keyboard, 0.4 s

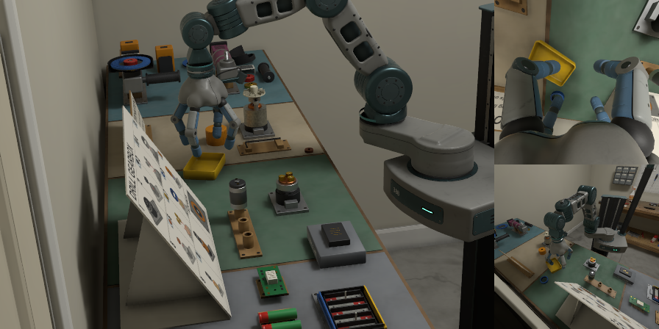R -135 730 1753, 1 100 0, -38 0 -92, 86, tips 0 -51 157, 53 0 157, 0 55 158, -54 0 158. Base. Camera 838, -2 41 91, 100 6 0

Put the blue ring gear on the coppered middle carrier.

> a84 f14 w15 e9 x19 thumb 0 4 0 index -3 0 0 middle 0 -5 0 ring 5 0 0
